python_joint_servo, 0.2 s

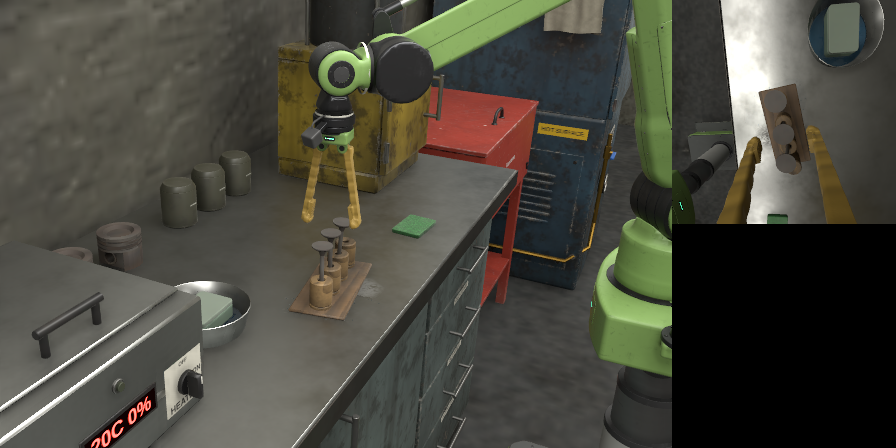R joints -39 20 116 0 89 -62, 584 426 151, 0 0 -100, 98 18 0, 68. Torso joints 197. Camera 88 1465 641, 39 -83 -40, -90 -44 3
arm.servo_j([-0.673, 0.343, 2.019, -0.006, 1.562, -1.074])
arm.gripper.move(0.068)
torso.move(0.197)

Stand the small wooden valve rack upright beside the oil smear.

arm.servo_j([-0.672, 0.309, 1.931, -0.006, 1.560, -1.074])
